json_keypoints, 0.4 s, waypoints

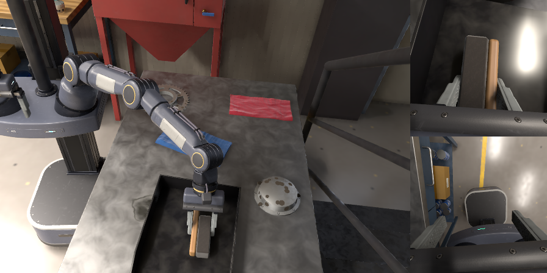R 373 59 245, 0 0 -100, 0 -100 0, 110. L 642 623 32, 48 -6 -88, -12 -99 0, 54. Camera 1137 570 903, -71 7 -70, 5 100 4
{"right": {"points": [372.9, 58.7, 364.6, 372.7, 123.5, 244.5, 372.7, -6.5, 244.7]}, "left": {"points": [585.0, 629.3, 137.6, 637.6, 585.7, 32.2, 646.4, 659.3, 32.2]}}

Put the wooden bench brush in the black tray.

{"left": {"points": [585.3, 629.2, 129.2, 638.3, 590.4, 23.8, 646.0, 654.1, 23.7]}}
